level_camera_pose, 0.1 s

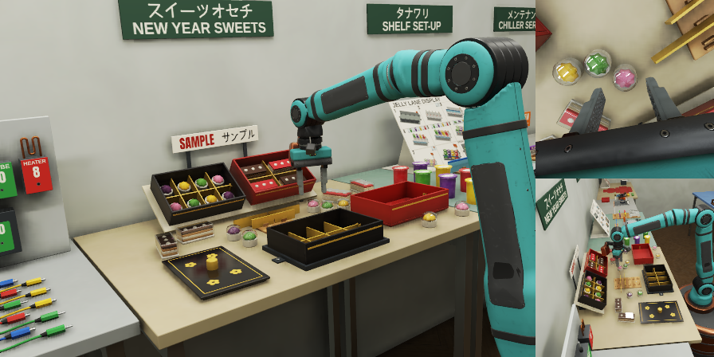R 108 340 1355, 0 100 0, -99 0 -16, 56. Camera 1246, -1 22 98, 100 7 0
R527585589500600500401500484056

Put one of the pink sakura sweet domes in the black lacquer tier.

R527586589500600500405500469056
